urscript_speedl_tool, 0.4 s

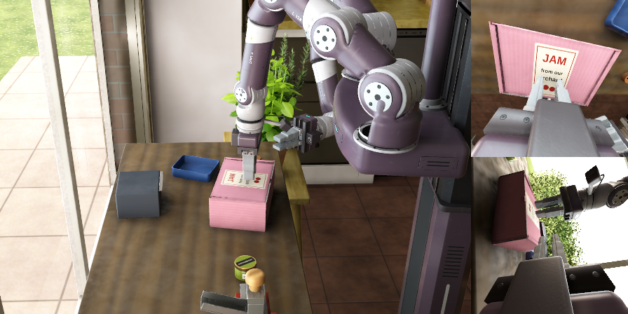R 121 740 1470, -78 -1 -63, 0 -100 1, 14. L 37 762 1348, 0 100 0, 16 0 99, 26. Base. Camera 871, 0 47 88, 100 0 0

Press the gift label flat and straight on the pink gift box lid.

speedl(in_tool([-0.001, 0.001, -0.002, 0.00, 0.00, 0.00]), a=5) # right
rq_move(217) # right
speedl(in_tool([-0.011, 0.001, 0.022, 0.00, 0.00, 0.00]), a=5) # left
rq_move(184) # left
set_base([0.000, 0.000, 0.000])
